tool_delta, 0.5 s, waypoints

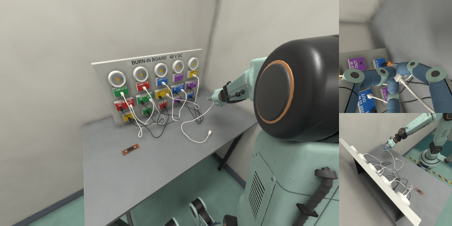R 278 370 592, 9 61 79, -44 73 -52, 6, tips 0 -8 142, 12 3 144, -12 3 144. Base. Head -31 39. Camera 1344, 0 63 78, 100 0 0

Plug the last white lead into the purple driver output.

R449426572485462453494t500504497i481496489m519495489 B500500500 E500500
